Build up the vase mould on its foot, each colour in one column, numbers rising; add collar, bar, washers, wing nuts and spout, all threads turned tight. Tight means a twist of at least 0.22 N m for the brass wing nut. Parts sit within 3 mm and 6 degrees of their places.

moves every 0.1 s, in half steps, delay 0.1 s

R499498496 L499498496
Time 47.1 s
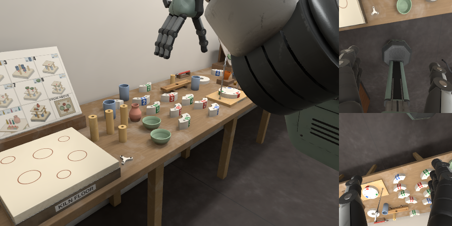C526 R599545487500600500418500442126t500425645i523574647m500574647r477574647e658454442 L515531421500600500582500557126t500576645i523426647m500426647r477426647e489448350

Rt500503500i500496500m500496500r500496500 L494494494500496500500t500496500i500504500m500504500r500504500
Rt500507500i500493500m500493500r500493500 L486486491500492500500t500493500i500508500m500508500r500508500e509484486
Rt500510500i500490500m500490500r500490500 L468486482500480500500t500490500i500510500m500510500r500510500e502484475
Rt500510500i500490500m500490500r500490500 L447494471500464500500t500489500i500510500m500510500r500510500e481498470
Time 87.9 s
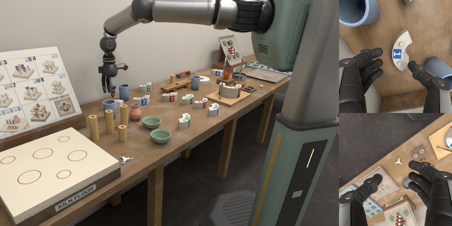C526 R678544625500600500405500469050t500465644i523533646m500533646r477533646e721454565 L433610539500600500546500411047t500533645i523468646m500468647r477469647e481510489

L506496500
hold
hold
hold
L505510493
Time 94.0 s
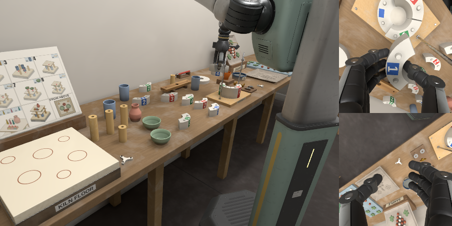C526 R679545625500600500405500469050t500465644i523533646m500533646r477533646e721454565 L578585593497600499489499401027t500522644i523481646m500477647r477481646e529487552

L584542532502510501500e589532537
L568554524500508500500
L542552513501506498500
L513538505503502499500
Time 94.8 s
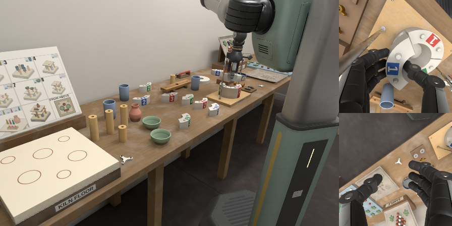C526 R678544625500600500405500469050t500465644i523533646m500533646r477533646e721454565 L601600603497600500480499402027t500522644i523481646m500477647r477481646e550498562

hold
hold
L496498499
L494498498
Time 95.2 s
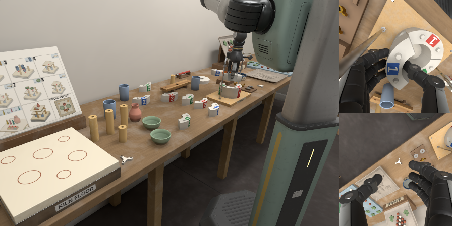C526 R679545625500600500405500469050t500465644i523533646m500533646r477533646e721454565 L602600603497600500480499402027t500522644i523481646m500477647r477481646e550498562

L495498496
hold
hold
L497510497498500499500
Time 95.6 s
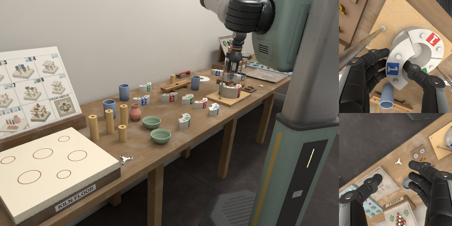C526 R679545625500600500405500469050t500465644i523533646m500533646r477533646e721454565 L601600603498600500480499402027t500522644i523481646m500477647r477481646e550498562

L495526496497500501500
L496540494
L498546495
L498538495500500500500
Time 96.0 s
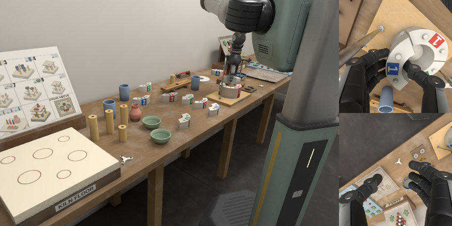C526 R679545625500600500405500469050t500465644i523533646m500533646r477533646e721454565 L601605603497600499480498402027t500522644i523481646m500477647r477481646e551502562

L499526491e508512503
L498518493
L498514495
L499506497
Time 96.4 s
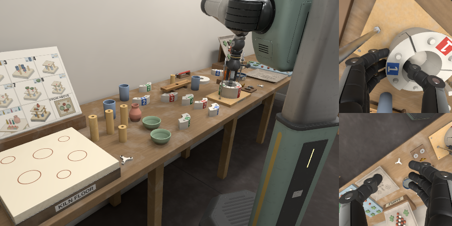C526 R679544625500600500405500469050t500465644i523533646m500533646r477533646e721454565 L600613602497600498480498402027t500522644i523481646m500477647r477481646e552506563

hold
hold
L498502499t500489497i500505499m500508498r500506499
Lt500499500i500500501m500500501r500500501
L499502497t500501500i500499500m500499500r500499500
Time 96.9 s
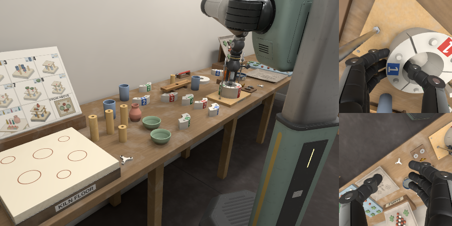C526 R679545625500600500405500469050t500465644i523533646m500533646r477533646e721454565 L600614602497600499480498402029t500524645i523480646m500477647r477481647e552506563

hold
Lt500500499i500499499m500499499r500499499
Lt500501500i500499500m500499500r500499500
Lt500504500i500494500m500495500r500494500
Lt500507500i500492500m500494500r500491500
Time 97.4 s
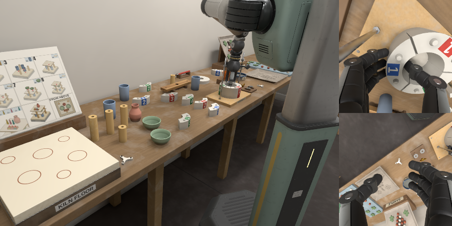C526 R679545625500600500405500469050t500465644i523533646m500533646r477533646e721454565 L600614602497600498480498402032t500525644i523479646m500475647r477479646e552506563

Lt500508501i500493501m500496500
Lt500504501
hold
Li500499500r500500501
Lt500499500
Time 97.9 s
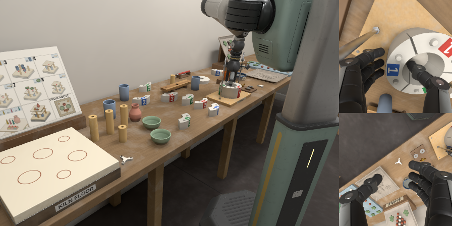C526 R679545625500600500405500469050t500465644i523533646m500533646r477533646e721454565 L600614602497600498480498402043t500531645i523471646m500471647r477471647e552506563

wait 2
L499480497
L499460497
L495432496500502500500
L489408494500506500500
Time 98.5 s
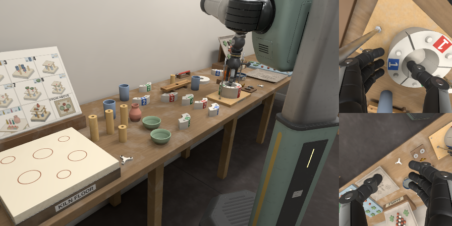C526 R679545625500600500405500469050t500465644i523533646m500533646r477533646e721454565 L600608602497600498479498402043t500531645i523471646m500471647r477471647e551504563

L475400491499514497500e468432482
L456404487498526495500e452432475
L433432479498538493500e435446467
L418456475496548492500
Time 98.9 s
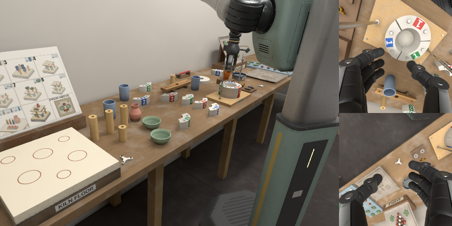C526 R679545625500600500405500469050t500465644i523533646m500533646r477533646e721454565 L595590601499600499468498405043t500531645i523471646m500471647r477471647e543490558

L412478473494552492500
L414492472494554492500
L418498469494554494500
L421500466493554495500
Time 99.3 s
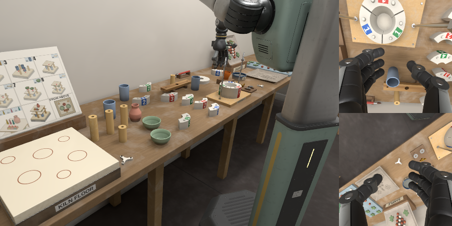C526 R678545625500600499405500469050t500465644i523533646m500533646r477533646e721454565 L575584594504600495431499428042t500531645i523471646m500471647r477471647e526483550

L429500460493554495500e464482468
L439498451491554495500e470480470
L446498443491554495500e472482471
L455498435491552497500
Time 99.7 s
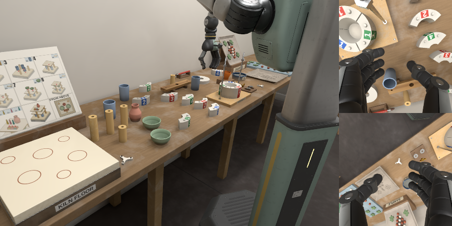C526 R679544625500600500405500469050t500465644i523533646m500533646r477533646e721454565 L560584585504599488408499461042t500531645i523471646m500471647r477471647e517480542

L464498428492552499500
L473498421492554499500
L479500416490554499500
L481500415492554499500e491480478
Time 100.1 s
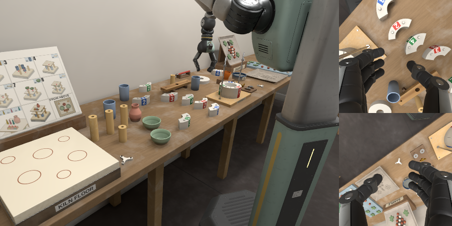C526 R679545625500600499405500469050t500465644i523533646m500533646r477533646e721454565 L553584569499598481400499501042t500531645i523471646m500471647r477471647e511476535

L484504420491554501500
L487508430493554502500
L488514443493552502500e495510502
L489520452495554502500e497520509
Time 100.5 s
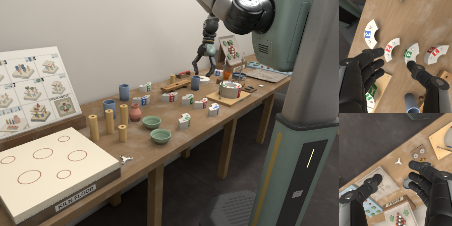C526 R679544625500600500405500469050t500465644i523533646m500533646r477533646e721454565 L549586553490597478409500541042t500531645i523471646m500471647r477471647e510473531

L495526466497552503500e506518519
L498532476497552501500e516516527
L499536485497554501500
L501540492500554500500
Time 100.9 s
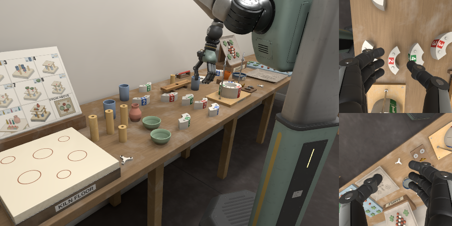C526 R678544625500600500405500469050t500465644i523533646m500533646r477533646e721454565 L548592546480596481433500574042t500531645i523471646m500471647r477471647e511476534

L501542496500552500500
L501538498500548500500e508534524
L499530496500538500500e495540513
L499518496501524498500e492530504
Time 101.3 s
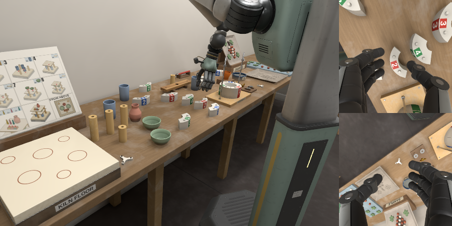C526 R679545625500600500405500469050t500465644i523533646m500533646r477533646e721454565 L548601546474596490465500594042t500531645i523471646m500471647r477471647e514482541

L499508497503512499500
L499502497502504501500
hold
hold
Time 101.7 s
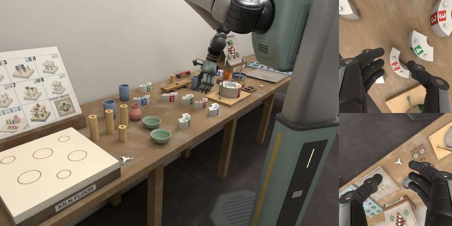C526 R678544625500600500405500469050t500465644i523533646m500533646r477533646e721454565 L548603546474596493473500596042t500531645i523471646m500471647r477471647e513486541

hold
hold
L501510498
L501526496
L504552495500498500500
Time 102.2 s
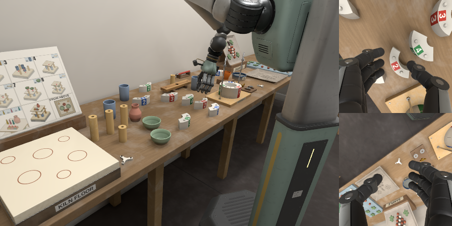C526 R679544625500600500405500469050t500465644i523533646m500533646r477533646e721454565 L548604546473596493473500596042t500531645i523471646m500471647r477471647e514487542

L504572495
L504576495e497582514
L501568496e494578506
L499552496
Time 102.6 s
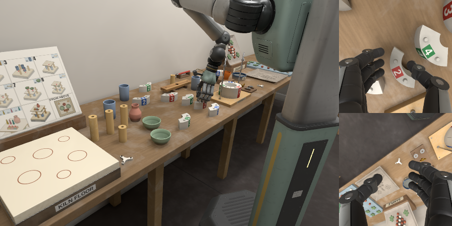C526 R679545625500600500405500469050t500465644i523533646m500533646r477533646e721454565 L549618546473596492472500596042t500531645i523471646m500471647r477471647e515500546

L499532497
L501514498
hold
hold
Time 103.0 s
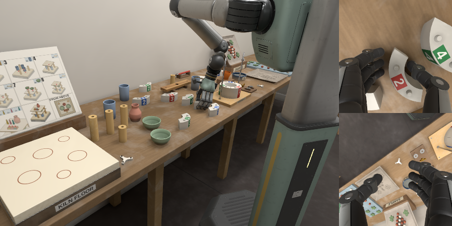C526 R679544625500600500405500469050t500465644i523533646m500533646r477533646e721454565 L549626545473596492472500596042t500531645i523471646m500471647r477471647e515508547

L499500497t500496500i500503500m500504500r500504500
Lt500493500i500507500m500507500r500508500
Lt500490500i500510500m500510500r500511500
Lt500489500i500511500m500511500r500506500
Lt500495500i500505500m500505500r500506500
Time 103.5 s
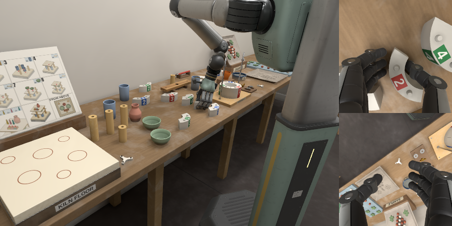C526 R679545625500600500405500469050t500465644i523533646m500533646r477533646e721454565 L549626545473596492472500596034t500527645i523475646m500475647r477476647e515508547

Lt500502500i500505500m500505500r500505500
Lt500490496i500503499m500506498r500506498
Lt500480492i500508497m500511496r500509496
Lt500474489i500510496m500512495r500510495
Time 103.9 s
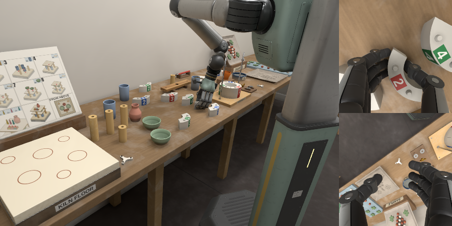C526 R679545625500600500405500469050t500465644i523533646m500533646r477533646e721454565 L549626545473596492472500596023t500523645i523483646m500481647r477484647e515508547

Lt500477490i500509496r500509496
Li500510496m500514495r500510496
Lt500479491r500510497
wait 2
L501498498t500480491
hold
L503498499
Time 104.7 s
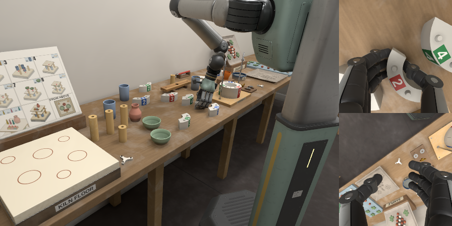C526 R679544625500600500405500469050t500465644i523533646m500533646r477533646e721454565 L549626545473596492472500596021t500520644i523484646m500481647r477485646e515508547

Lt500480492i500509497
hold
L499500497
L499496497
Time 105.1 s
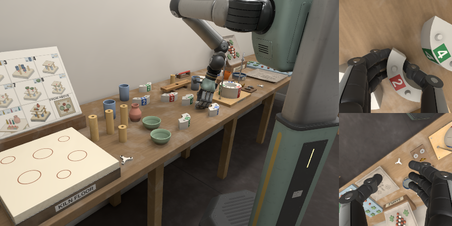C526 R679545625500600500405500469050t500465644i523533646m500533646r477533646e721454565 L549626545473596492472500596021t500520645i523484646m500481647r477485646e515508547

L499484497
L501464498
L501436498
L498410499
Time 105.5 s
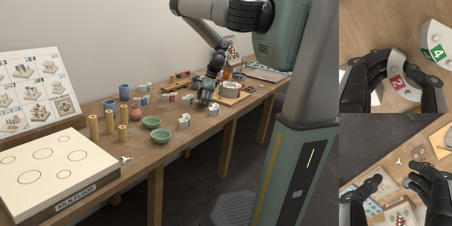C526 R679545625500600500405500469050t500465644i523533646m500533646r477533646e721454565 L549623545473596492472500596021t500520645i523484646m500481647r477485646e514505546

L501400498
L501394498t500481492m500513495r500509496e489418471
L499394497e495414466
L498396499e506398460
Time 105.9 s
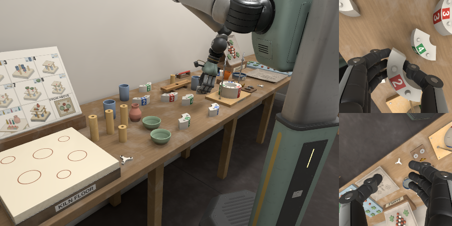C526 R679544625500600500405500469050t500465644i523533646m500533646r477533646e721454565 L549601545473596493472499596021t500520645i523484646m500481647r477485646e512489541

L502396501e510400455
L508396503498498499500e509412450
L514396507e520410448
L521400512e529416453
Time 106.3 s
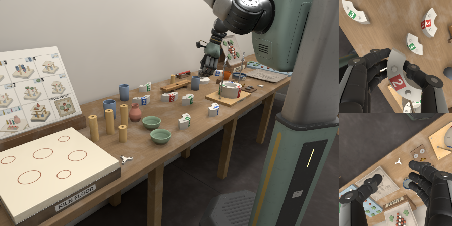C526 R679545625500600499405500469050t500465644i523533646m500533646r477533646e721454565 L550579546473596493472500596021t500520645i523484646m500481647r477485646e513468531

L533402520e533434467
L545414529t500480491m500514495r500509497e547440480
L561428538501500498500e568440492
L573444545e574456511
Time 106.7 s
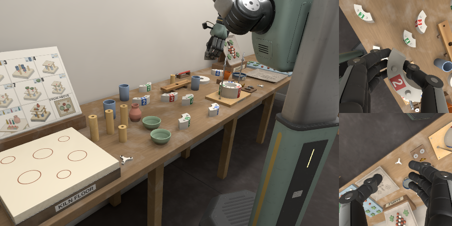C526 R678544625500600500405500469050t500465644i523533646m500533646r477533646e721454565 L557558550474596492471500596021t500520645i523484646m500481647r477485646e521452523

L579464547499500497500e572482531
L585480549e573496545
L586496551e577508552
L584512551501500498500e576516554
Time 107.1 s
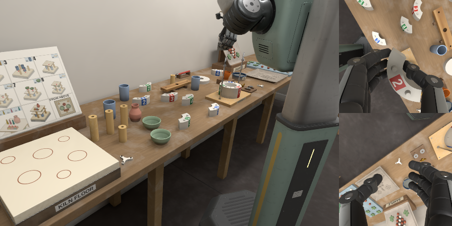C526 R679545625500600500405500469050t500465644i523533646m500533646r477533646e721454565 L572550559475596492471501596021t500520644i523484646m500481647r477485646e537446528

L581530547e576528556
L574546543501500496500e571536557
L563566537
L551580531
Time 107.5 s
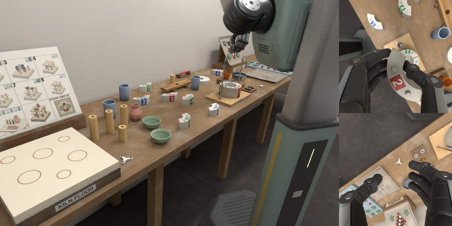C526 R679545625500600500405500469050t500465644i523533646m500533646r477533646e721454565 L592556572476597491471502596021t500520644i523484646m500481647r477485646e554451540

L536592519e536572555
L523598512
L513594507
L506592500
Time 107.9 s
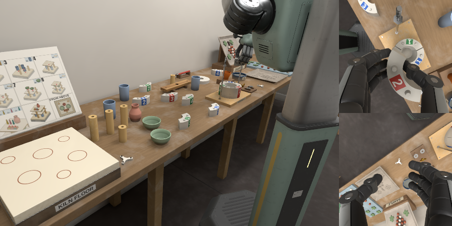C526 R679545625500600500405500469050t500465644i523533646m500533646r477533646e721454565 L601575578476597491471502596021t500520644i523484646m500481647r477485646e563465552

L503568499
L501540498
L497518497
L498504495
